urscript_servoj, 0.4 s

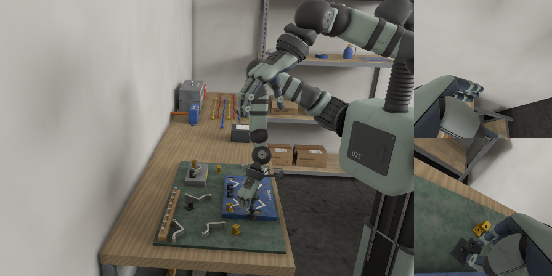R joints 128 28 -9 133 -19 27 -60, 377 -234 930, -8 -1 -100, 90 42 -8, 5, tips 13 26 104, 13 50 105, 6 38 53, -8 35 48. L joints 157 -9 28 54 43 -60 -17, 567 57 1415, 0 0 -100, -100 0 0, 81, tips 13 10 103, 18 -89 104, 3 -89 105, -11 -90 102. Torso joints 827. Base. Camera 951 604 1613, -40 -84 -38, -90 43 2
servoj([2.2377, 0.4878, -0.1560, 2.3283, -0.3379, 0.4792, -1.0535]) # right
rq_move(240) # right
set_thumb([0.013, 0.026, 0.104]) # right
set_index([0.013, 0.050, 0.105]) # right
set_middle([0.006, 0.038, 0.053]) # right
set_ring([-0.008, 0.035, 0.048]) # right
servoj([2.7342, -0.1569, 0.4865, 0.9489, 0.7418, -1.0454, -0.2884]) # left
rq_move(0) # left
set_thumb([0.013, 0.010, 0.103]) # left
set_index([0.018, -0.089, 0.104]) # left
set_middle([0.003, -0.089, 0.105]) # left
set_ring([-0.011, -0.090, 0.102]) # left
set_torso([0.827])
set_base([0.000, 0.000, 0.0000])

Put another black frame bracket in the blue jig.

servoj([2.3320, 0.6317, -0.4201, 2.2316, -0.4618, 0.0475, -1.4878]) # right
rq_move(255) # right
set_thumb([0.014, 0.037, 0.101]) # right
set_index([0.015, 0.039, 0.101]) # right
set_ring([-0.008, 0.036, 0.047]) # right
servoj([2.7326, -0.1566, 0.4849, 0.9474, 0.7409, -1.0457, -0.2892]) # left
set_base([0.000, 0.000, -0.0003])
